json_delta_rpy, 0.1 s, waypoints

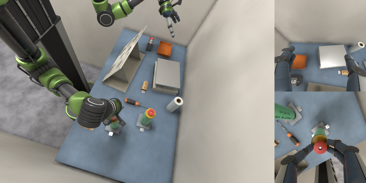R 396 -279 208, 0 0 -100, -49 -87 0, 32, tips 0 -25 146, 12 24 146, -12 24 147. L 568 309 361, 70 -2 -71, -3 -100 -1, 126, tips 0 75 145, 12 -74 147, -12 -74 147. Base. Camera 477 -429 815, -1 47 -88, 95 27 13

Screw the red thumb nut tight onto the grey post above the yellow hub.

{"right": {"position": {"x": 0.1, "y": -0.8, "z": 0.2}, "rotation": {"roll": 0.0, "pitch": 0.0, "yaw": -0.1}, "grip": 0.08, "thumb": {"thumb_x": 0.0, "thumb_y": 32.1, "thumb_z": -15.6}, "index": {"index_x": 0.0, "index_y": -23.7, "index_z": -8.6}, "middle": {"middle_x": 0.0, "middle_y": -25.8, "middle_z": -10.1}}, "left": {"position": {"x": 0.6, "y": -0.1, "z": -0.2}, "rotation": {"roll": 0.1, "pitch": 0.2, "yaw": 0.0}}, "base": {"forward": 0.0, "left": 0.1, "turn_left": 0.0}}
